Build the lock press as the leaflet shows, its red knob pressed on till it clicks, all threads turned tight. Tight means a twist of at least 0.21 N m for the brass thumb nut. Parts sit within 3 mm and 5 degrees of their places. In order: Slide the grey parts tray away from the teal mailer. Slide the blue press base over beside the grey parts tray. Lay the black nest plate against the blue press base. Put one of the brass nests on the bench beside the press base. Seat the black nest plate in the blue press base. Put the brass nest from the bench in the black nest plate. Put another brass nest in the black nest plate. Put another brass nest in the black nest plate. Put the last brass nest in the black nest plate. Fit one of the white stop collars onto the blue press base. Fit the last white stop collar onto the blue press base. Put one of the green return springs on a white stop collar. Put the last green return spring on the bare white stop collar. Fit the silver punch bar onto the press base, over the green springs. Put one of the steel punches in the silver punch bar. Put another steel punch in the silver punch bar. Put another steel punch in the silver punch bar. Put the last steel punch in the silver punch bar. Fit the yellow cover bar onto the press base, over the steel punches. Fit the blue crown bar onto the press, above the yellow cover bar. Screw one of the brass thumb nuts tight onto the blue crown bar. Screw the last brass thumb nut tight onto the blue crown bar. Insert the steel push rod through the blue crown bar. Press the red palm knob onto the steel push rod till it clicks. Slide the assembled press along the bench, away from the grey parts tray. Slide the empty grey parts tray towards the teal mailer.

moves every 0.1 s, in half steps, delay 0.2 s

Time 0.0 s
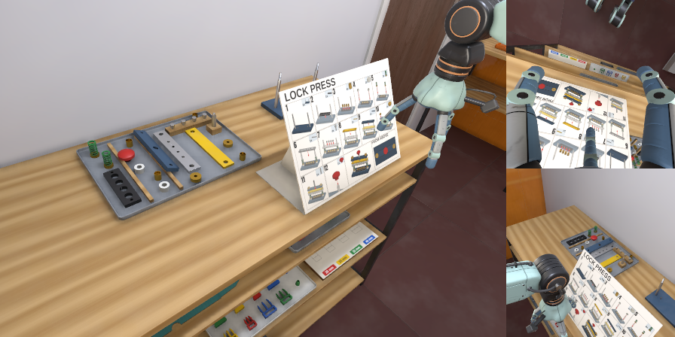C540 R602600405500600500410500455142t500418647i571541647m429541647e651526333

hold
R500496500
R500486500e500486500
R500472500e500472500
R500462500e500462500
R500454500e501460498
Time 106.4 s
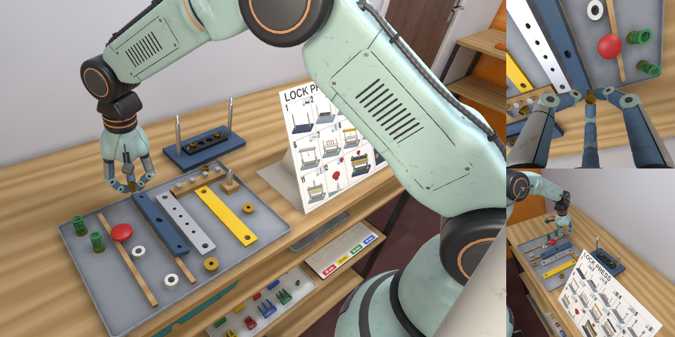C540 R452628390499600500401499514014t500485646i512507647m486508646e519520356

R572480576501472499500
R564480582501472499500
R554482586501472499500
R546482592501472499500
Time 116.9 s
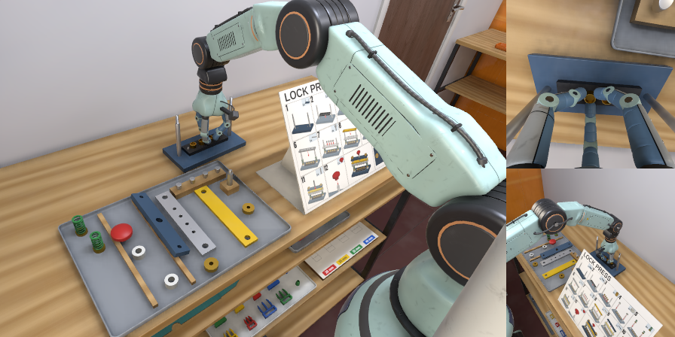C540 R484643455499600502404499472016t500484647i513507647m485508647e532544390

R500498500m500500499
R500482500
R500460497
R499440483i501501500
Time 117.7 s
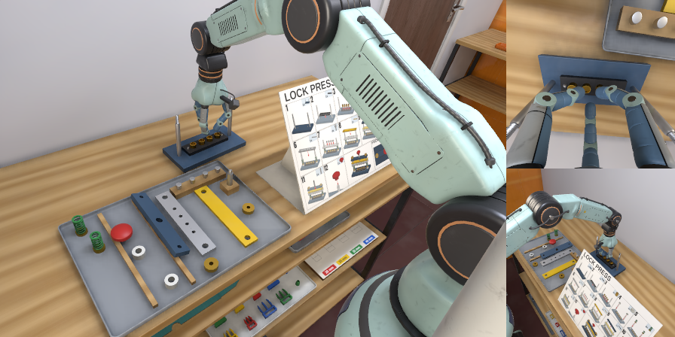C540 R484630450498600502403499474026t500478647i518510646m482510646e534530383

R492498396499514499500
R493508394499514499500
R493512394497514500500
R493514391497514500500
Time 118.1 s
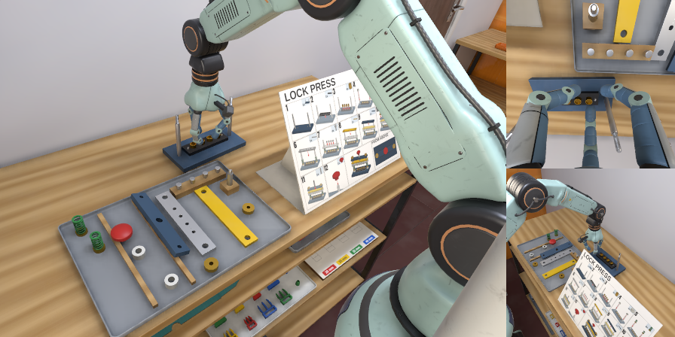C540 R482627428499600502401499484036t500474647i522513646m478513646e534517371

R493512394499514499500
R492512393499514499500
R492512393497514500500
R492514393497514500500
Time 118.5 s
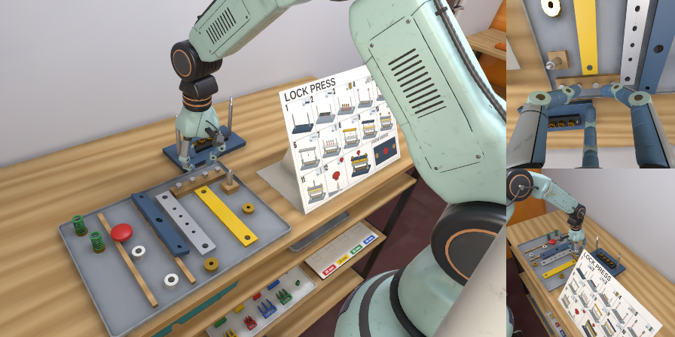C540 R481629407499600502400499494036t500474647i522513646m478513646e534511363

R493514391497514500500
R493512394497514500500
R493512394499514499500
R492512393499514499500
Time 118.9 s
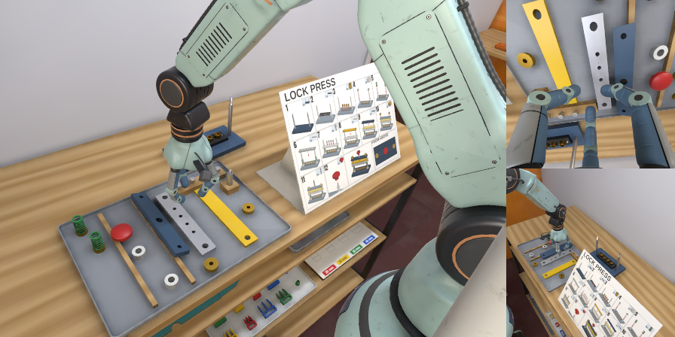C540 R478633381499600501400499506036t500474647i522513646m478513646e532505351

R492514393497514500500
R493514397497514500500
R494512405497514500500
R495508425497510500500
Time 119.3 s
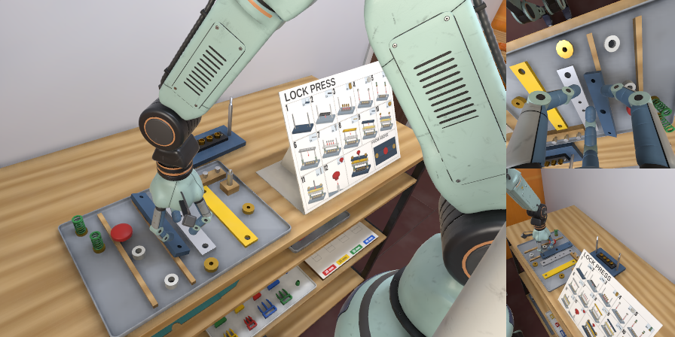C540 R477636357500600501401500517036t500474647i522513646m478513646e529504341

R497506449499506499500
R499504475
R500502492499502501500
hold
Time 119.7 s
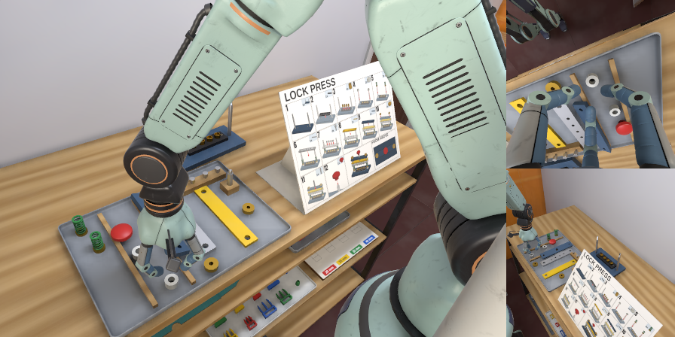C540 R476637343500600501403500523036t500474647i522513646m478513646e527504335

hold
hold
R499514499
R497528500
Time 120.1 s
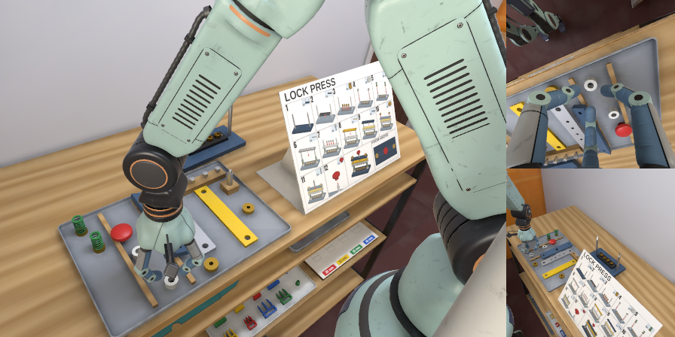C540 R476637342500600500403500524036t500474647i522513646m478513646e527504335

R499540501
R500544500
R500536500
R500524500
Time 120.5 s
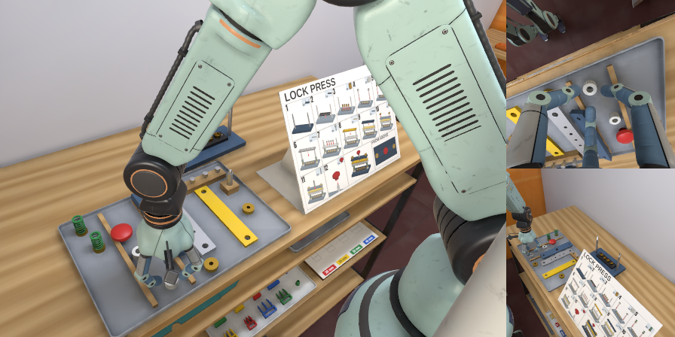C540 R475644342500600500403500524036t500474647i522513646m478513646e522508336

R500512500
hold
hold
Rt500505500i496497500m504498500
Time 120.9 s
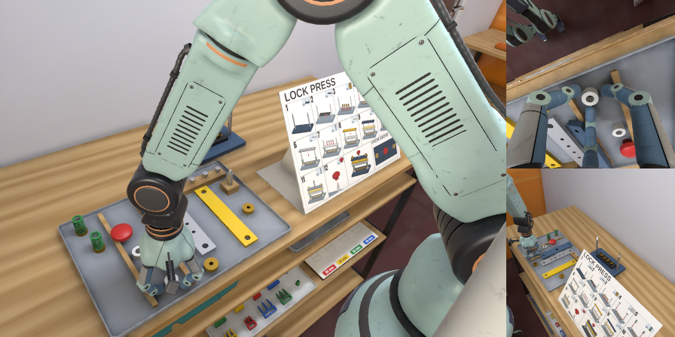C540 R475649342500600500403500524036t500474647i522513646m478513646e520510337

hold
Rt500505500
Rt500505500i496498500m504498500
Rt500505500i496498500m504498500
Rt500505500i496498500m504498500
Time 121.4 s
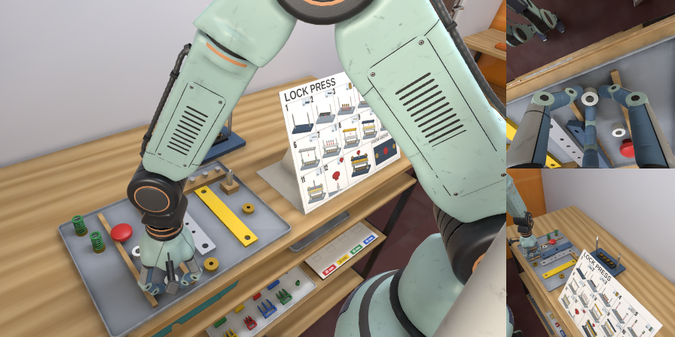C540 R475649342500600500403500524027t500480647i518511646m481511646e520510337

Rt500501499i499499499m501499499
Rt500504498i495497497m505497497
Ri494497497m506496497
Rt500505498
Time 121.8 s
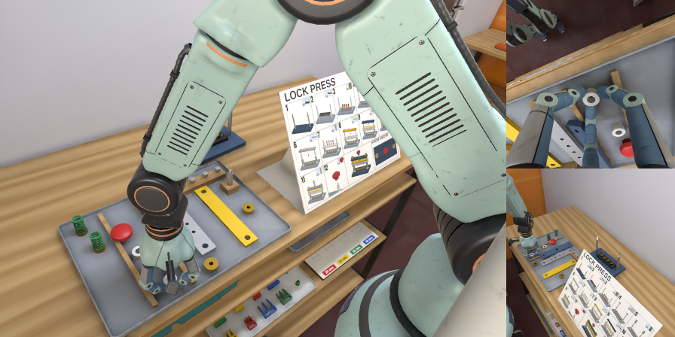C540 R475649342500600500403500524022t500482647i517510647m483510647e520510337

hold
hold
R500482500
R500460503
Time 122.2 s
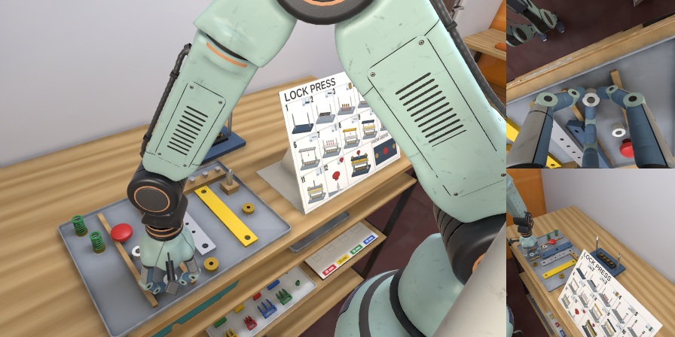C540 R475649342500600500403500524021t500483646i516509646m483510646e520510337

R500444518500498500500
R496436540499494499500
R492442566499492499500
R490452585500488500500
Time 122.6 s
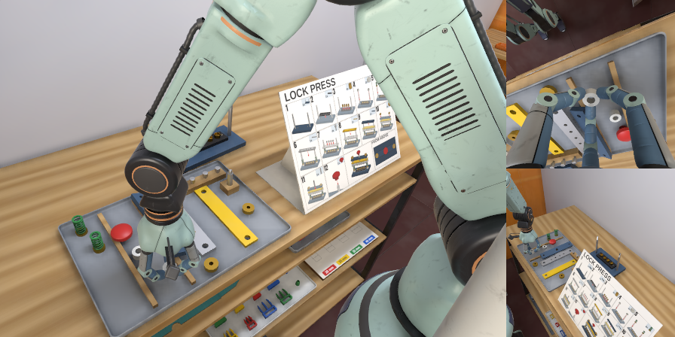C540 R475637346500600500402500522021t500483646i516509646m483510646e527504338

R489464595501488499500
R490470598501488499500
R488474597501486499500
R487472598501486499500
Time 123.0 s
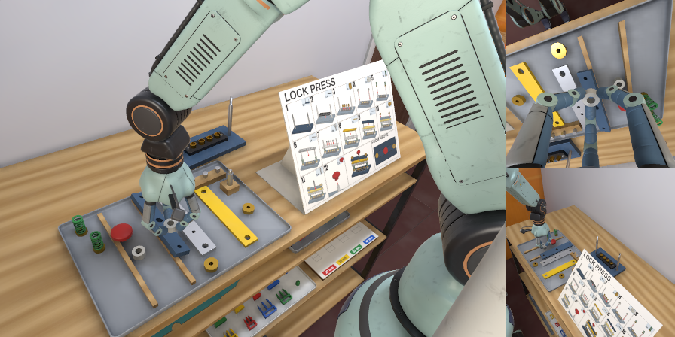C540 R473629366500600499401500513021t500483646i516509646m483510646e531504345

R490474598501488501500
R490474598501488501500
R488472600501486499500
R490472598501488499500
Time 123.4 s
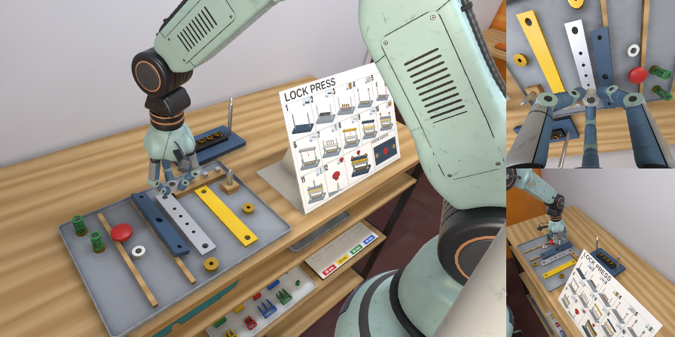C540 R470622388500600499400500503021t500483646i516509646m483510646e531507354

R490472598503488500500
R490474598501486501500
R488474600500486500500
R488472600501488499500
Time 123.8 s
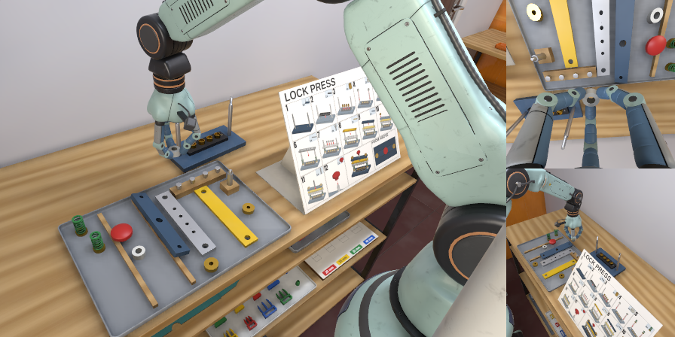C540 R468616410501600500400501493021t500483646i516509646m483510646e530514363

R488474597503488500500
R489476590501488501500
R492480571500490500500
R494488551501494499500
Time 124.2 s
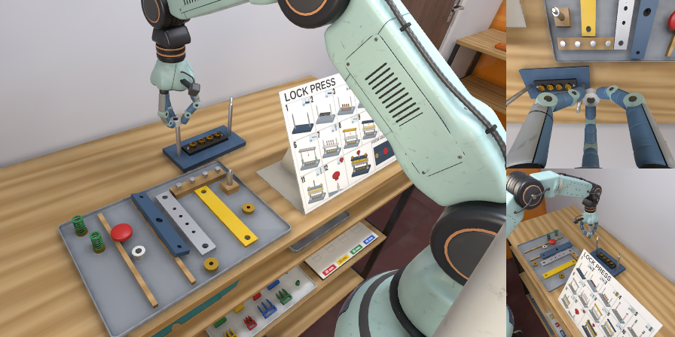C540 R466610431501600500401501483021t500483646i516509646m483510646e527525373

R496506526
R499518510501498501500
R500514503
hold
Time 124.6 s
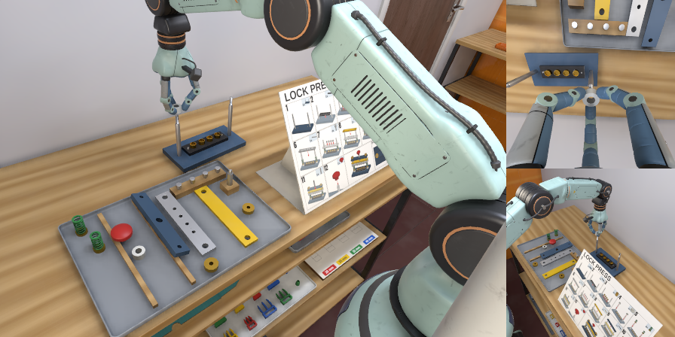C540 R465611438501600500402501480021t500483646i516509646m483510646e526532377

hold
hold
Ri496497498m506497497
hold
hold
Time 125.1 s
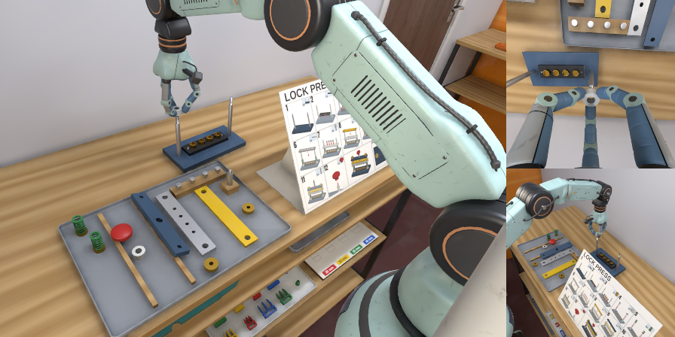C540 R465611438501600500402501480021t500483646i516509646m483510646e526532378

R500504500501502501500
R500510500
R500516500501500501500
R500524500
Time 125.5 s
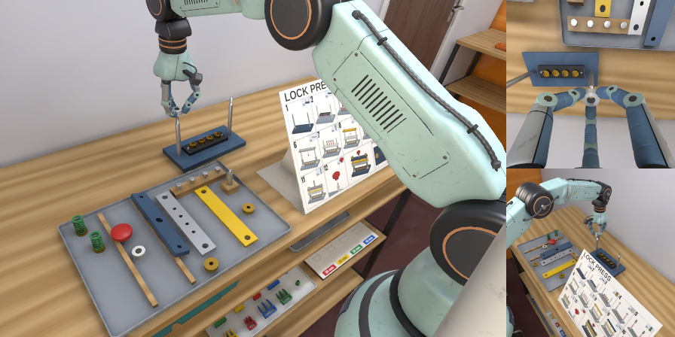C540 R465612438500600501402500481021t500483646i516509646m484510646e526532377

R500528500
R500528500
R500524500
R500522500
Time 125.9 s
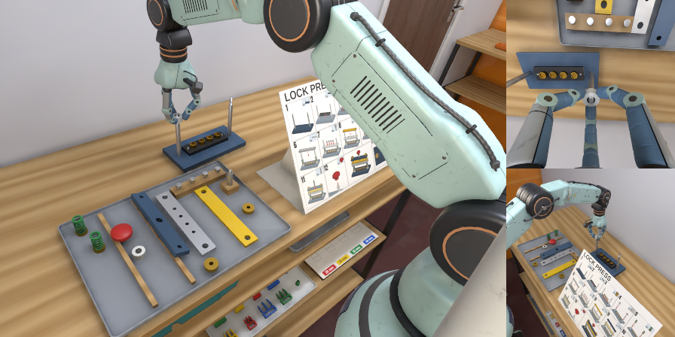C540 R465618438500600501402500481021t500483646i516509646m484510646e525533378

R500530500
R500544500
R500562500
R500572500
